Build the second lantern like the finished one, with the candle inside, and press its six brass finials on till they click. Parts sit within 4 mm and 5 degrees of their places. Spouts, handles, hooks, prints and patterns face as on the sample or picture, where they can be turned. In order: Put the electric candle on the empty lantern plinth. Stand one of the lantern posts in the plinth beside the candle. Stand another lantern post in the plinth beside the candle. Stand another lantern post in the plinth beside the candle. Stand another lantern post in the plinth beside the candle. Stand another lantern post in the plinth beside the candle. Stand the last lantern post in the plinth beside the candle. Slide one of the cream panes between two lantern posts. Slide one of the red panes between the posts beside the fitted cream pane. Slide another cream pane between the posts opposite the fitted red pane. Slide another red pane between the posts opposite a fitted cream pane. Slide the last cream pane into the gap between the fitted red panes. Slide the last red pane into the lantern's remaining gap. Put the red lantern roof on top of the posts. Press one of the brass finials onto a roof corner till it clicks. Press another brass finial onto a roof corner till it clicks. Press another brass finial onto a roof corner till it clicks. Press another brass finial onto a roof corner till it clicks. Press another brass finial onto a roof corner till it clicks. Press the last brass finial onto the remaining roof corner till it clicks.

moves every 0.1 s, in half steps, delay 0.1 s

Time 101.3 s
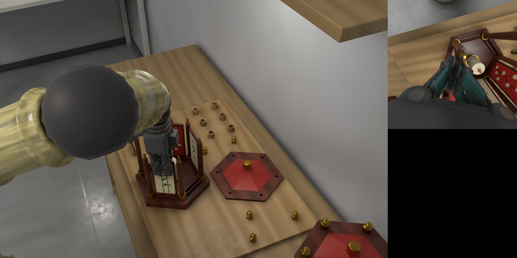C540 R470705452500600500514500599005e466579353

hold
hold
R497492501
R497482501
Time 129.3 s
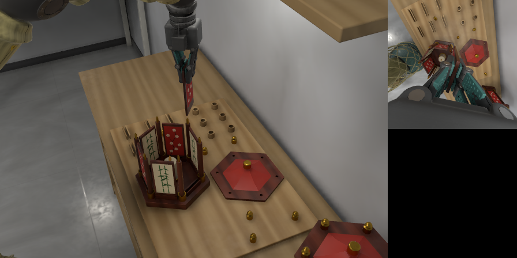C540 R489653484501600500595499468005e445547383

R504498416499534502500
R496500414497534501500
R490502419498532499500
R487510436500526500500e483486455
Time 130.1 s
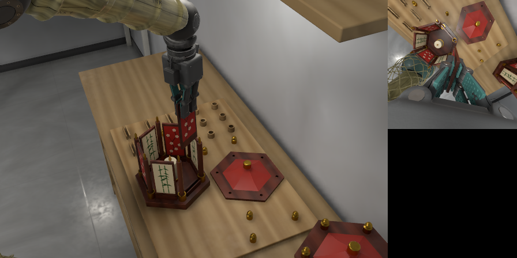C540 R488664459500600499579499438005e441543368

R499596502e531530533
R498598499e532532536
R497596501e530532535
R499582502
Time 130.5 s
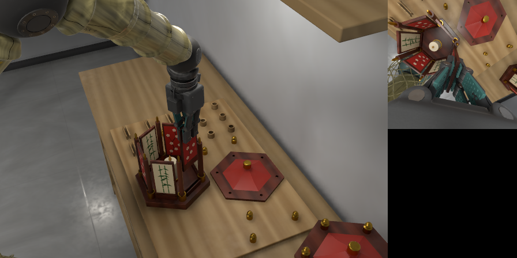C540 R488685459500600499579499439005e448550376

R500564500
R498544499
R498526499
R499512502
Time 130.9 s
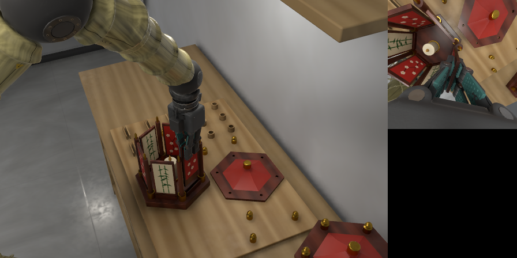C540 R488696459500600499579499439005e452554381

hold
hold
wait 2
R498502499
R498506499503500499500
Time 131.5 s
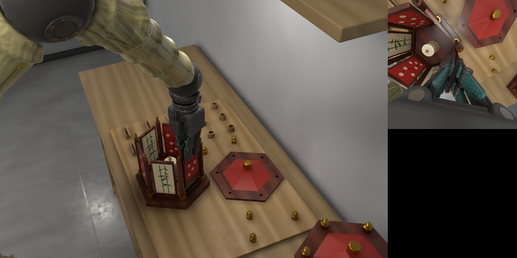C540 R488696460500600499579499439005e452555382

R497510501
R497512501
R500514500
R500516500
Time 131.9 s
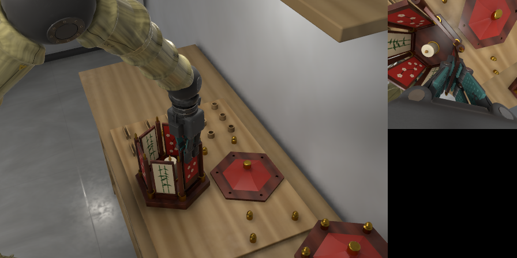C540 R487699459501600501579500439005e453556382

R500520500
R500522500e510514506
R500518500
R500514500
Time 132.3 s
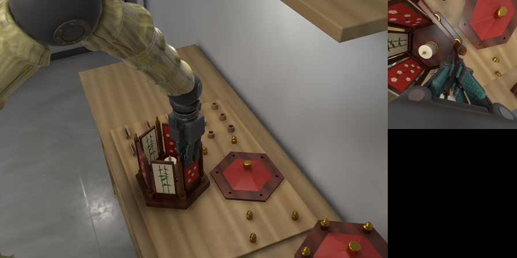C540 R488703459500600500579500439005e454558384

R497510501
R497506501
hold
hold
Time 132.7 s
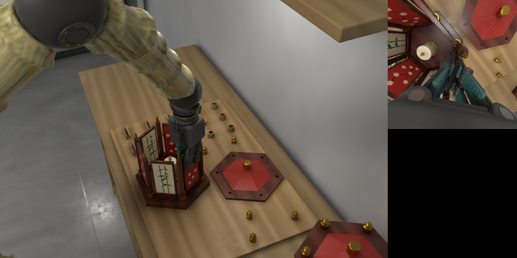C540 R488705460501600500579500439005e455559385

R500502500499502502510
hold
R498502499500500500500
hold
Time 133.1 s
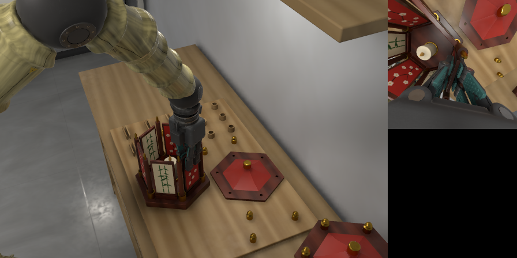C540 R488705459500600500579500438016e455559385

R500492500
R500482500
R499462502
R499440502
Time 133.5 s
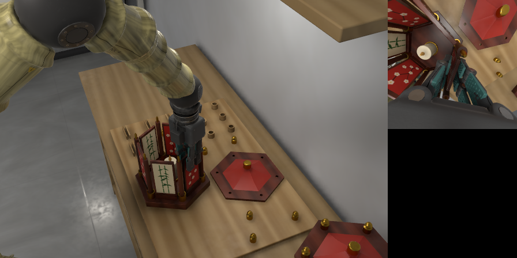C540 R488703459500600500579500438016e453557383

R505420503500496500528e480472460
R515408507500488500500e485478451
R528412512500478500500e493490458
R542428516500472500500
